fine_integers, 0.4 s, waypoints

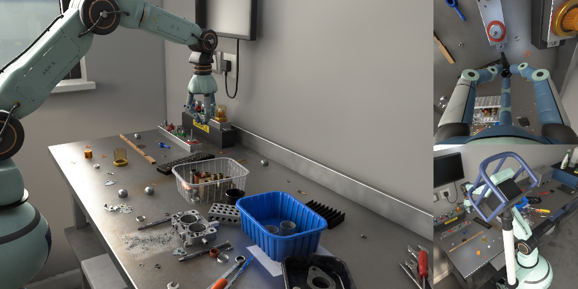R 575 74 123, 1 0 -100, 75 -66 1, 15, tips 0 -15 146, 15 8 146, -13 8 147. Base. Camera -55 -1033 488, 49 80 -34, 85 -52 1
57518,7363,12306,28558,12921,120,1527,0,-1507,14629,1503,804,14626,-1262,771,14688,0,0,0

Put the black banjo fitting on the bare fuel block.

57021,15386,12217,22457,21871,132,41,0,-1053,14424,858,472,14311,-473,303,14279,-2,1,0
